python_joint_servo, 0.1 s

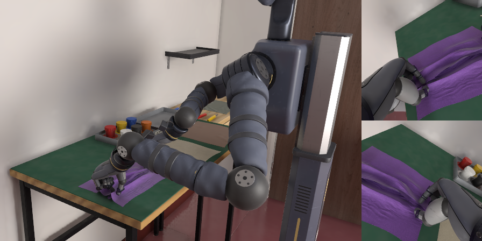R joints 62 -13 -99 91 -155 90 -68, 378 223 13, -1 20 -98, 100 -1 -1, 5, tips 16 32 123, 16 59 123, 6 44 65, -10 41 58, -21 40 53. L joints -35 47 29 119 62 -59 5, 372 413 13, -1 -20 -98, -100 1 1, 0, tips 17 -35 121, 17 -56 122, 7 -44 67, -10 -40 60, -21 -40 54. Torso joints 651. Base. Camera -226 1129 541, 45 -84 -31, -87 -49 5
right.servo_j([1.078, -0.228, -1.729, 1.591, -2.713, 1.577, -1.191])
right.gripper.move(0.005)
right.move_thumb(0.016, 0.032, 0.123)
right.move_index(0.016, 0.059, 0.123)
right.move_middle(0.006, 0.044, 0.065)
right.move_ring(-0.010, 0.041, 0.058)
right.move_little(-0.021, 0.040, 0.053)
left.servo_j([-0.605, 0.817, 0.514, 2.084, 1.088, -1.026, 0.095])
left.gripper.move(0.000)
left.move_thumb(0.017, -0.035, 0.121)
left.move_index(0.017, -0.056, 0.122)
left.move_middle(0.007, -0.044, 0.067)
left.move_ring(-0.010, -0.040, 0.060)
left.move_little(-0.021, -0.040, 0.054)
torso.move(0.651)
base.move(0.000, 0.000, 0.000)

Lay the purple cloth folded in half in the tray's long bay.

right.servo_j([1.077, -0.230, -1.731, 1.587, -2.714, 1.575, -1.192])
right.gripper.move(0.009)
right.move_thumb(0.015, 0.029, 0.124)
right.move_index(0.016, 0.060, 0.124)
right.move_middle(0.006, 0.044, 0.067)
right.move_ring(-0.011, 0.042, 0.058)
right.move_little(-0.021, 0.040, 0.054)
left.servo_j([-0.603, 0.816, 0.510, 2.080, 1.086, -1.023, 0.092])
left.gripper.move(0.006)
left.move_thumb(0.015, -0.031, 0.123)
left.move_index(0.016, -0.060, 0.124)
left.move_middle(0.007, -0.044, 0.064)
left.move_ring(-0.010, -0.040, 0.058)
left.move_little(-0.021, -0.041, 0.052)
